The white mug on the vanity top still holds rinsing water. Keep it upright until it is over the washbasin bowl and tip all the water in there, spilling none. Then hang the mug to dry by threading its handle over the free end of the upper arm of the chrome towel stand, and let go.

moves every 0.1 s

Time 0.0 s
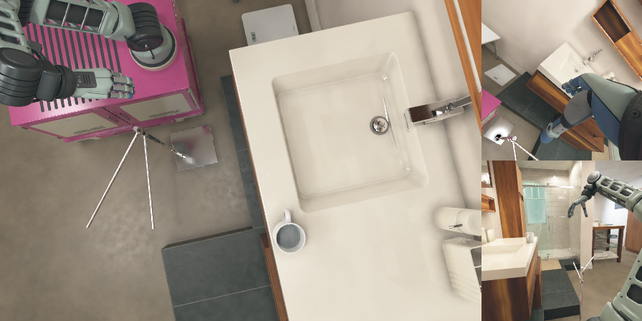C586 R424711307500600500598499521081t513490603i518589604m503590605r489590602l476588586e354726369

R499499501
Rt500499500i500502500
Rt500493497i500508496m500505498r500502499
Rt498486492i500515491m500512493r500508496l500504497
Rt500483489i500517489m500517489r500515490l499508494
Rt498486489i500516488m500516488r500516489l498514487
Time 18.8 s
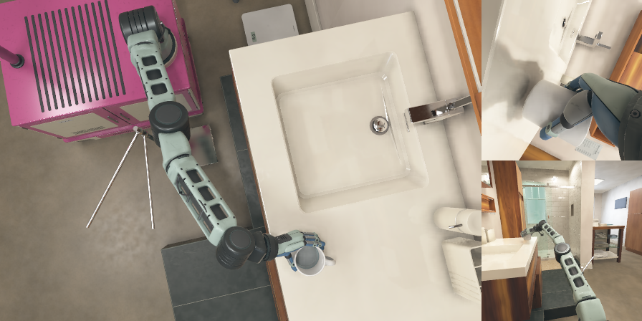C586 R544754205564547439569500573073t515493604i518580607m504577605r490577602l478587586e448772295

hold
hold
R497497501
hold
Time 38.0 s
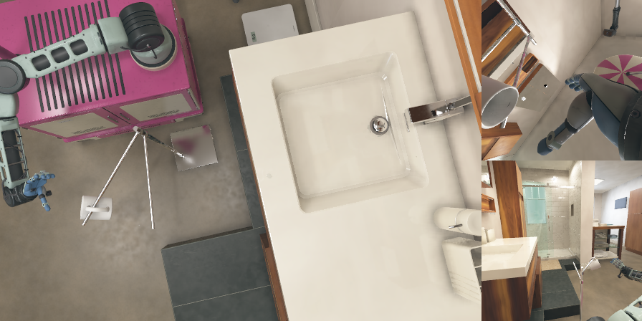C586 R344809246574453451528455585081t513478597i518601597m503601598r490602595l476599577e308805344

hold
hold
hold
hold
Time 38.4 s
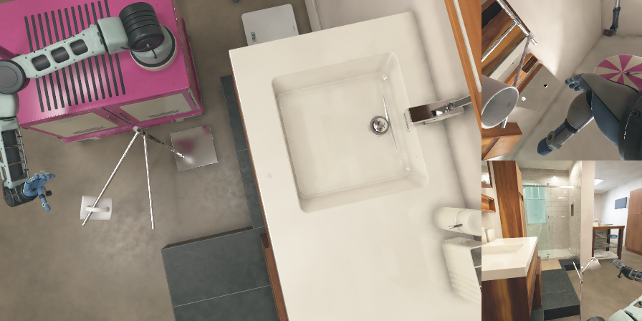C586 R344809246574453451528455585081t513478597i518601597m503601598r490602595l476599577e308805344

hold
hold
hold
hold
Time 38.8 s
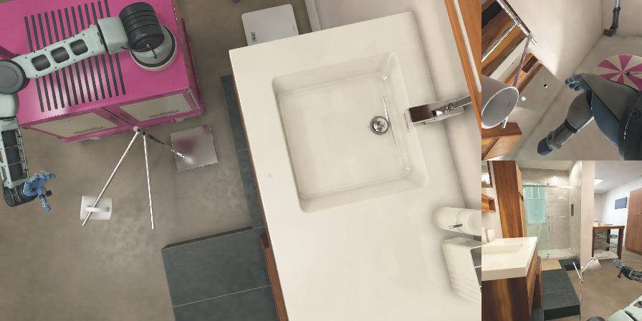C586 R344809246574453451528455585081t513478597i518601597m503601598r490602595l476599577e308805344

hold
hold
hold
hold
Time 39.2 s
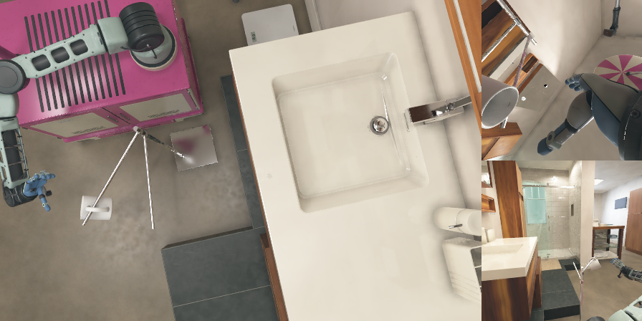C586 R344809246574453451528455585081t513478597i518601597m503601598r490602595l476599577e308805344

done
